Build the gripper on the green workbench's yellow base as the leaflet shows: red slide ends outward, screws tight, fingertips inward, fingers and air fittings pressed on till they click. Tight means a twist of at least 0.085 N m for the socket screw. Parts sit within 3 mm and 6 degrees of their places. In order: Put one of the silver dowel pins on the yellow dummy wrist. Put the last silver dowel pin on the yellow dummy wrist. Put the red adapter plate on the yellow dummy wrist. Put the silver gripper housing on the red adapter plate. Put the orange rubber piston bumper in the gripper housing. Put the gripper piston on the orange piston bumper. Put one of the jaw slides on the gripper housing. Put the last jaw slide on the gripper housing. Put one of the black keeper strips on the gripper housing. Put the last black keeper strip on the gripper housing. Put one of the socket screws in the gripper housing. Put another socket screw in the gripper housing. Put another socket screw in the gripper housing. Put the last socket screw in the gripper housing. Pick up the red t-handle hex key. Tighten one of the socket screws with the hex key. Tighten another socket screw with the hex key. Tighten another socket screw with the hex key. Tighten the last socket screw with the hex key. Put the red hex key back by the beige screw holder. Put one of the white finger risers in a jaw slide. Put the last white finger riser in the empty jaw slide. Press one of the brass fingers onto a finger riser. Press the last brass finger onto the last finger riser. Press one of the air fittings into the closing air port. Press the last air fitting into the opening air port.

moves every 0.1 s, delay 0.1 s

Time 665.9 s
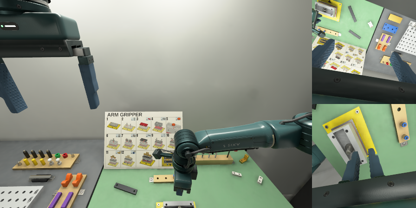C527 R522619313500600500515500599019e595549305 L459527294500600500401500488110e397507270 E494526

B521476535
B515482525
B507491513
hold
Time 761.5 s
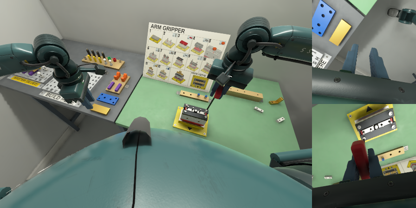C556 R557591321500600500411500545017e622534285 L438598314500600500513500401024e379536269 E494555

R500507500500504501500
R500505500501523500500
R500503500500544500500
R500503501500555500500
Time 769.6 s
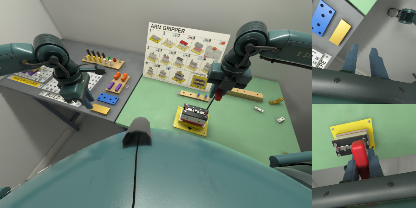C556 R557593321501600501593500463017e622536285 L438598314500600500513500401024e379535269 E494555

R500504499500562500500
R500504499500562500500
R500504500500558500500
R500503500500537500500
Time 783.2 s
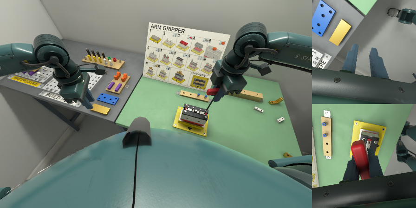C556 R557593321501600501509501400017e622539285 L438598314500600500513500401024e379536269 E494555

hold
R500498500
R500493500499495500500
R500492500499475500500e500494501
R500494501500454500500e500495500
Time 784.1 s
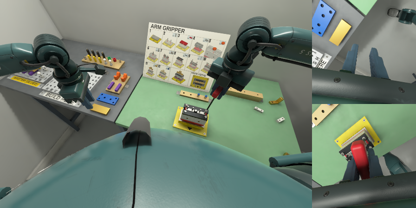C556 R557590321501600501582500443017e622537285 L438598314500600500513500401024e379536269 E494555

R500500501500439501500
R500500500500440500500
R499500500500439500500
R499499500500439500500e501497500
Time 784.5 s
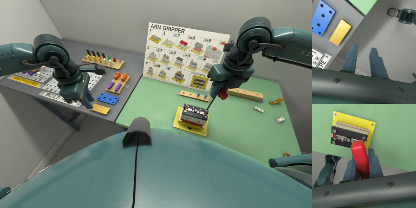C556 R557591321500600501596500527017e622538285 L438598314500600500513500401024e379536269 E494555

R500499500500439500500
R500499500500439500500
R500500499500439501500
R500500500500440501500
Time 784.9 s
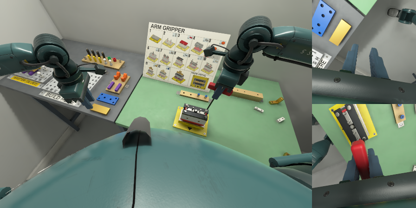C556 R557590321499600501540500592017e622537285 L438598314500600500513500401024e379536269 E494555

R500500500500439500500e501498500
R500500500500439500500
R499500499500439500500
R500500499500439500500
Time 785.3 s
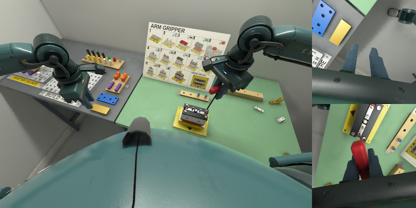C556 R557590321499600500455499589017e622537284 L438598314500600500513500401024e379536269 E494555

R500499500500439500500
R501499500500439500500e499498501
R500500500500439500500
R500500500500439500500
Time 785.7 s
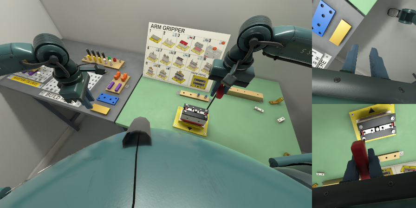C556 R557590321499600500402499522017e622538285 L438598314500600500513500401024e379536269 E494555

R500500500500439500500
R501499500500443500500e499498501
R501500500500464500500
R500500500500486500500
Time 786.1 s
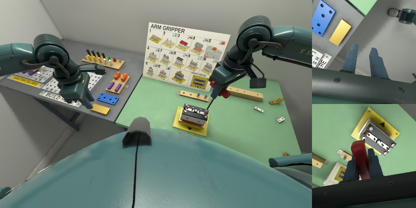C556 R557590321500600500417500444017e622538285 L438598314500600500513500401024e379536269 E494555

hold
hold
R500503500500499500500
R500507500
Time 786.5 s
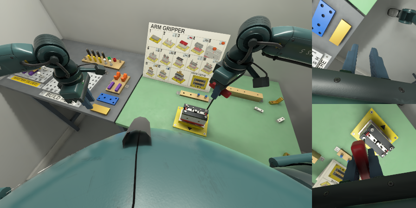C556 R557590321500600500420500439017e622537285 L438598314500600500513500401024e379536269 E494555

R500509500
R500508500501504500500
R500505500500525500500
R500502500500547500500
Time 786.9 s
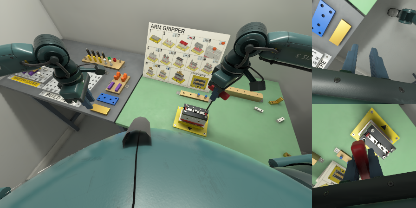C556 R557593321500600500420500440017e622538285 L438598314500600500513500401024e379536269 E494555

R500502500500558500500
R499502500500561500500e499499501
R500502500500562500500
R500502500500562500500
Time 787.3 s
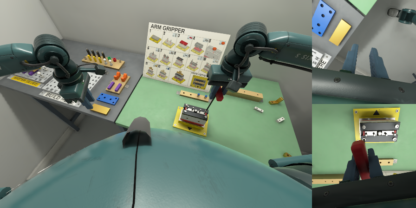C556 R557593321500600500402500522017e622538285 L438598314500600500513500401024e379536269 E494555

R500502500500561500500
R500502500500562500500
R500502500500562500500e501499499
R500502500500561500500
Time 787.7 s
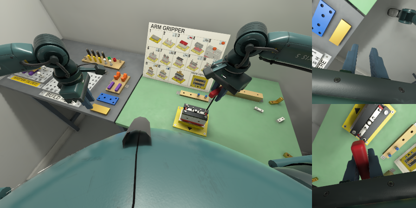C556 R557593321499600500455500589017e622539285 L438598314500600500513500401024e379536269 E494555

R500503500500561500500
R500503500500561500500
R500503500501562500500
R500503500500561500500e500500500
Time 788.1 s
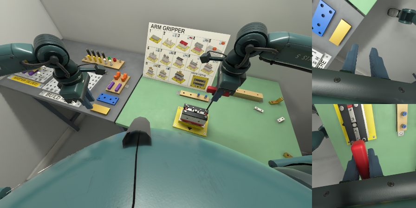C556 R557593321499600501540500592017e622539285 L438598314500600500513500401024e379536269 E494555

R500503500500562500500
R500503500500562500500
R500503500500562500500
R500503500500562500500e501498500
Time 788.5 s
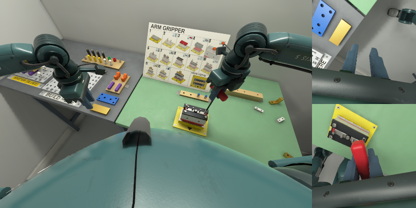C556 R557593321500600501596499527017e622539285 L438598314500600500513500401024e379536269 E494555

R500503500500561500500
R500503500500561500500
R500503500500561500500
R500503500500562500500
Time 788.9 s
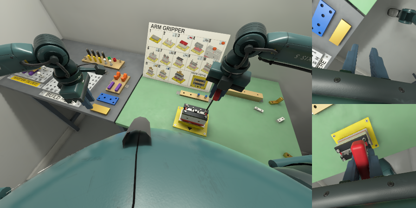C556 R557593321501600501582500443017e622539285 L438598314500600500513500401024e379536269 E494555

R500503500501562500500
R500503500501558500500e502498499
R500503500500538501500
R501503500500516501500
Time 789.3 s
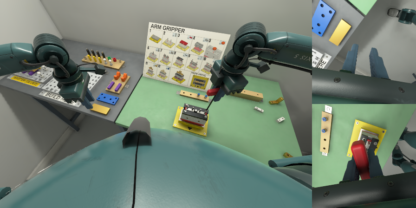C556 R557593321501600501515501401017e622539286 L438598314500600500513500401024e379535269 E494555

hold
R500503500
R500502500
R500497500500500500500
R500493500500496500500
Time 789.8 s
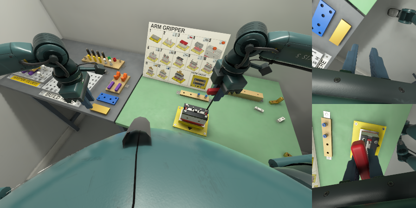C556 R557593321501600501509501400017e622538285 L438597314500600500513500401024e379535269 E494555

R500491500500480500500
R500490500500462500500
R500496500500453500500
R500499501500451500500
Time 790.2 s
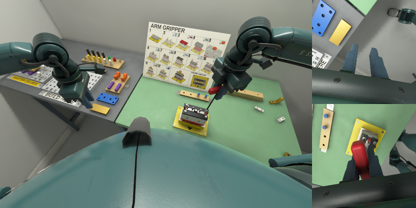C556 R557590321500600501536501407017e622538285 L438597314500600500513500401024e379535269 E494555

R500499500500450500500
R499499500500453500500
R499499500500470500500
R500500500500488500500
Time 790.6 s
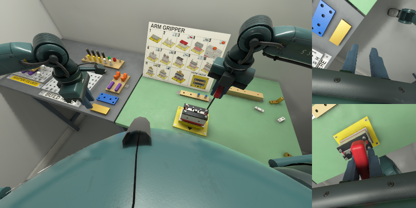C556 R557590321500600501584501446017e622538285 L438597314500600500513500401024e379535269 E494555

hold
hold
R500504500500501499500
R500508501
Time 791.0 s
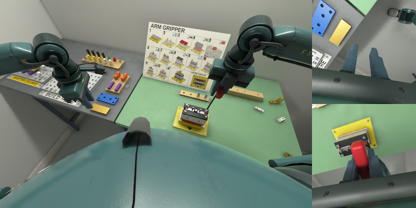C556 R557590321500600501593501462017e622538285 L438597314500600500513500401024e379535269 E494555

R500510501e501498500
R500508500500503500500e501500499
R500504500501513500500e501500499
R500503500501523500500
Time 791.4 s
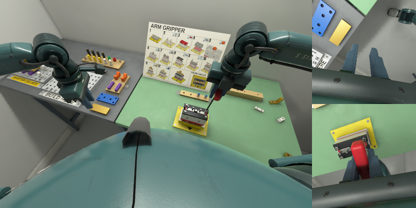C556 R557593321501600501592500460017e622539285 L438598314500600500513500401024e379536269 E494555

R500503501500519500500
hold
hold
hold
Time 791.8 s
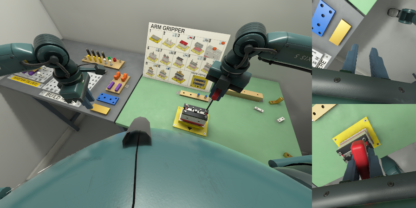C556 R557593321501600501582500442017e622539285 L438598314500600500513500401024e379536269 E494555

R500502500500496500500
R500499500500492500500
R500491500
R500481500501494500500
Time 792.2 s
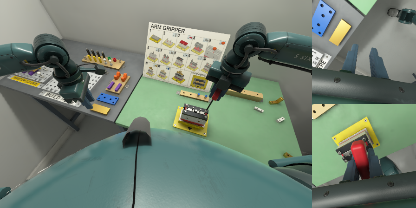C556 R557593321501600501584500446017e622539285 L438598314500600500513500401024e379536269 E494555

R497480500500479500500
R493485500500460500500
R490492500499449500500
R489497499499446500500
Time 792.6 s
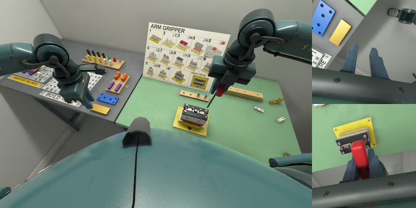C556 R555586321501600502597500475017e621537286 L438598314500600500513500401024e379536269 E494555

R488500499500445500500e495497508
R488500499500445500500
R487499499500444500500
R487500499499445500500
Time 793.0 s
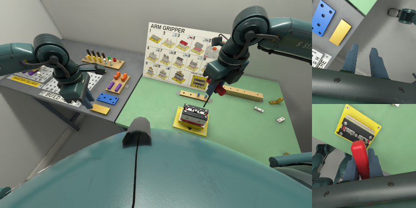C556 R550585321500600502586499551017e618537290 L438598314500600500513500401024e379536269 E494555

R488500499499444500500
R488500499500445500500
R488500499500445501500e491498509
R488500499500445500500
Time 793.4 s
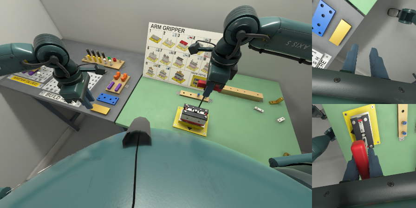C556 R545585320500600501522499598017e615538294 L438598314500600500513500401024e379536269 E494555

R488500500500444500500
R487500499499444500500
R487500499499444500500
R488500499500444500500
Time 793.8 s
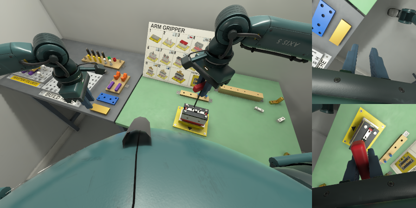C556 R540585320500600500445500584017e611537298 L438597314500600500513500401024e379535269 E494555

R488501500500444500500e492500508
R488502499500448500500e491499508
R490507499500463500500e491500507
R493512499500480500500e495506504
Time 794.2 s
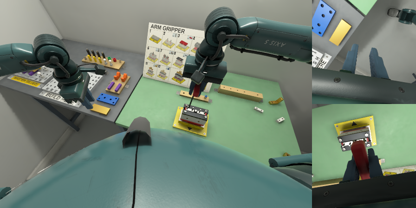C556 R535586320500600500402500519017e607538301 L438598314500600500513500401024e379536269 E494555

R496509500500492500500e498505502
hold
hold
R500499500500500500500
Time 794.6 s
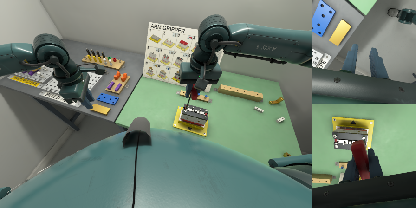C556 R533589319500600500400500501017e605539303 L438598314500600500513500401024e379536269 E494555

R500500500500499500500
R501504500500497500500
R501507500500494500500
R501509500
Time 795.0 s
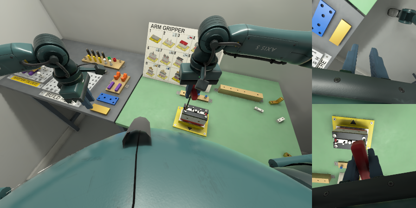C556 R533590319500600500400500499017e605540302 L438598314500600500513500401024e379536269 E494555

R500508500500502500500
R500505500500524500500
R500502500500547500500
R500502500500559500500
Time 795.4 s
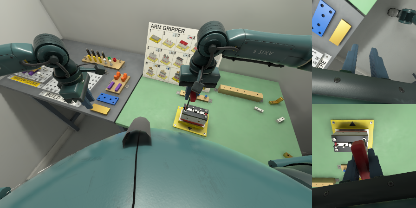C556 R533592320500600500402500517017e606541302 L438598314500600500513500401024e379536269 E494555

R500502500500561500500
R500502500500562500500e502499499
R500502500500562500500
R500502500500561500500
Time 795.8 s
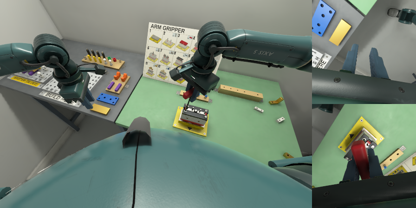C556 R533592320499600500450500587017e606542302 L438598314500600500513500401024e379536269 E494555

R500502500500561500500
R500502500500561500500
R500502500500561500500
R500503500500561500500e500500500
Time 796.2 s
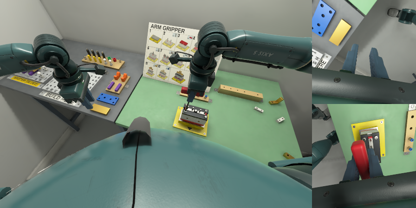C556 R533592320499600501535500594017e606542302 L438598314500600500513500401024e379536269 E494555

R500503500500562500500
R500503500500562500500
R500503500500562500500
R500503500500561500500
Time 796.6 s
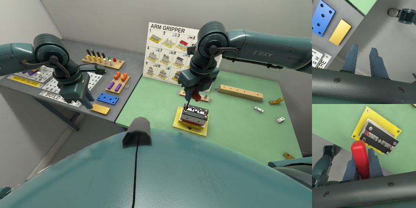C556 R533592320500600501594500533017e606543302 L438598314500600500513500401024e379536269 E494555

R500503500500561500500
R500503500500561500500e500501500
R500503500500562500500
R500503500500562500500
